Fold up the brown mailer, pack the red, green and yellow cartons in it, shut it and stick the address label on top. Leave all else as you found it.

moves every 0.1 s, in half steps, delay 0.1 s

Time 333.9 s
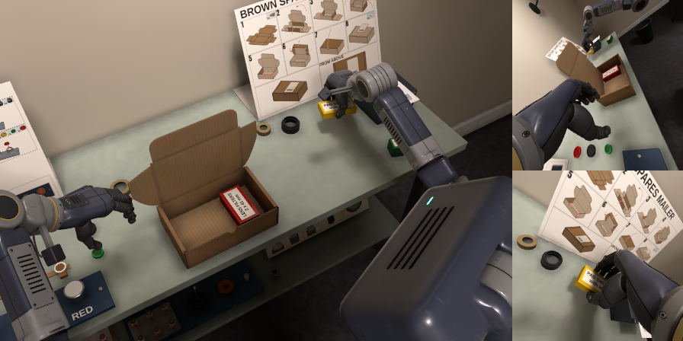C549 R545717491495599515472484594041t516518624i521573625m504573625r487573622l473570610e596703400 L426701385515598514428521434062t515492624i521415625m504415625r488414622l472412609e426693303

R504472433498470500500
R502490401498460500500
R500498385500456500500e539542461
R495500384500454500500e535538461
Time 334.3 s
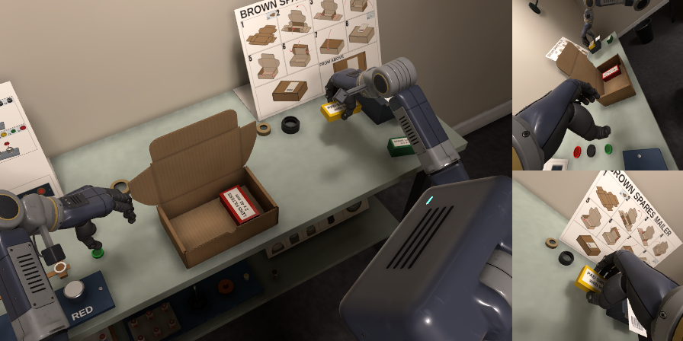C549 R545710474492599514448484584041t516518624i521573625m504573625r487573622l473570610e604709394 L426701386515598514428521434062t515492624i521415625m504415625r488414622l472412609e426693303

R482502391498454500500
R464502404498454500500
R436502421498454498500t499515497
R413502434498454498500
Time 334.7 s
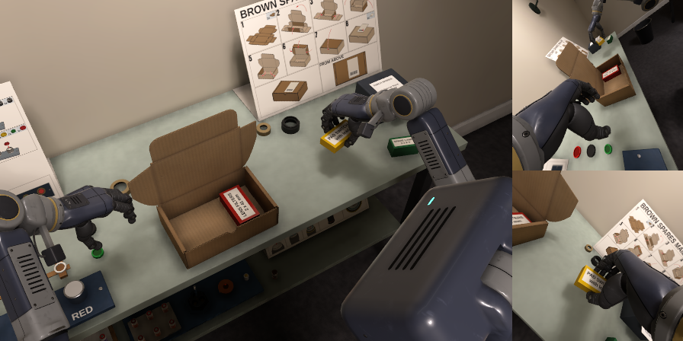C549 R539710452488599511422484561041t516518624i521573625m504573625r487573622l473570610e605714390 L426701385515598514428521434062t515492624i521415625m504415625r488414622l472412609e426693303

R402502440498454500500
R400504442498454500500e460486521
R400502442500456500500e457482524
R400502442500456502500e448482523
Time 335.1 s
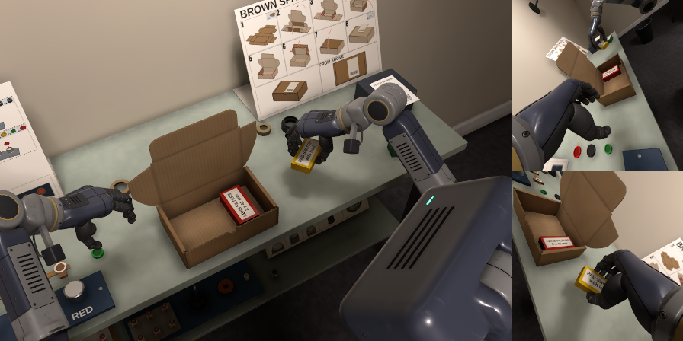C549 R517711438486599505406485530041t515517624i521573625m504573625r487573622l473570610e596712394 L426701386515598514428521434062t515492624i521415625m504415625r488414622l472412609e426693303

R398502442500456502500
R400502444500456502500
R400502444500456500500
R400502444500456500500
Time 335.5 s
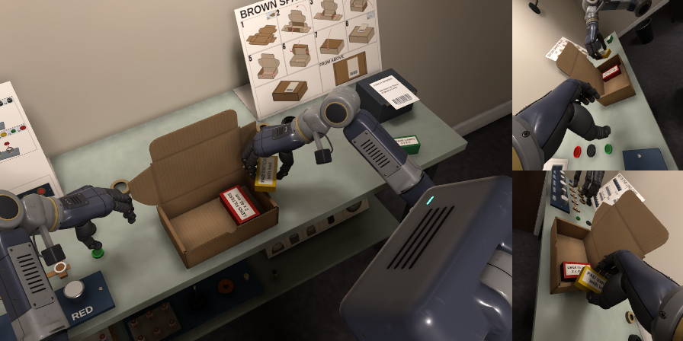C549 R497712427485599501401485501041t515517624i521573625m504573625r487573622l473570610e586708398 L426701386515598514428521434062t515492624i521415625m504415625r488414622l472412609e426693303

R400500444500456502500
R400500444498456502500
R400500444498456502500
R409500447500458502500e408448491
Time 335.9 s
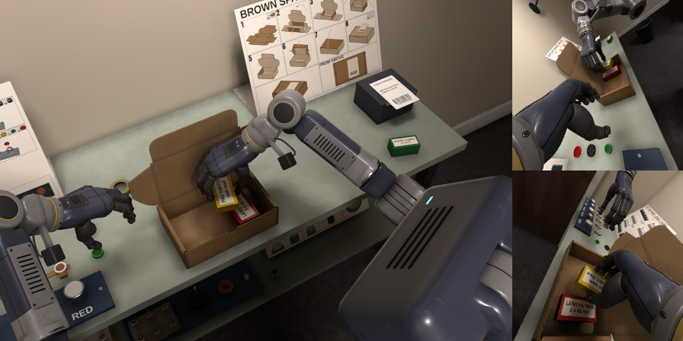C549 R474712415486599495407485467041t515517624i521573625m504573625r487573622l473570610e567701400 L426701386515598514428521434062t515492624i521415625m504415625r488414622l472412609e426693303

R445500467502476502500
R485498490
R504498501500500502500
hold
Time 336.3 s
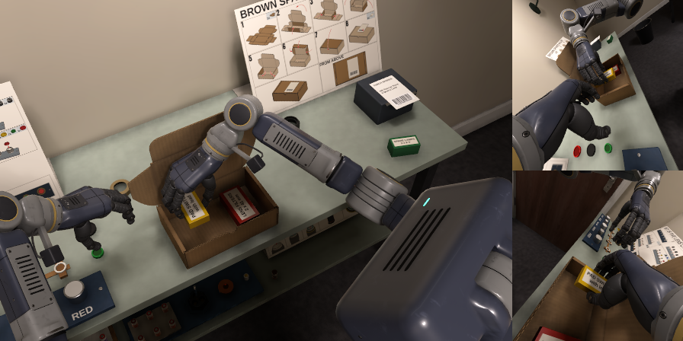C549 R461712407487599492415485449041t515517624i521573625m504573625r487573622l473570610e554693398 L426701385515598514428521434062t515492624i521415625m504415625r488414622l472412609e426693303

R504500500
hold
hold
R506498499
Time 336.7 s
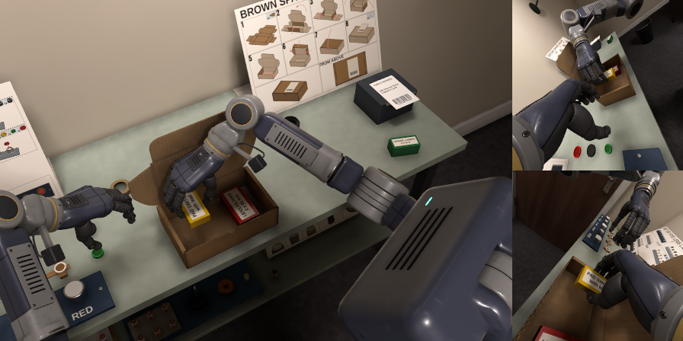C549 R461713407486599492415484449041t515517624i521573625m504573625r487573622l473570610e554694398 L426701385515598514428521434062t515492624i521415625m504415625r488414622l472412609e426693303

R506498501
hold
hold
hold
